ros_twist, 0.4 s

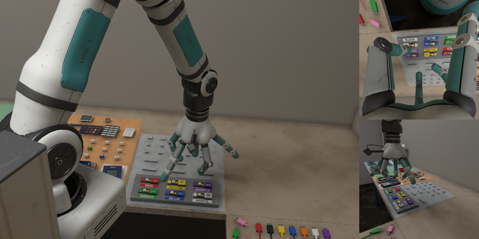R 469 -125 134, 0 0 -100, 59 81 0, 62, tips 0 -39 141, 108 -35 134, 23 31 141, -23 32 141, -113 -36 129. Base. Camera -356 -451 822, 77 35 -53, 44 -90 4

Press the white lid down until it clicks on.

twist: {linear: {x: -0.006, y: 0.018, z: -0.002}, angular: {x: -0.01, y: 0.00, z: 0.20}}
gripper: {position: 0.062}
thumb: {thumb_x: 0.000, thumb_y: 0.000, thumb_z: 0.000}
index: {index_x: 0.000, index_y: 0.000, index_z: 0.000}
middle: {middle_x: 0.000, middle_y: 0.000, middle_z: 0.000}
ring: {ring_x: 0.000, ring_y: 0.000, ring_z: 0.000}
little: {little_x: 0.000, little_y: 0.000, little_z: 0.000}
cmd_vel: {linear: {x: 0.000, y: 0.000}, angular: {z: 0.000}}
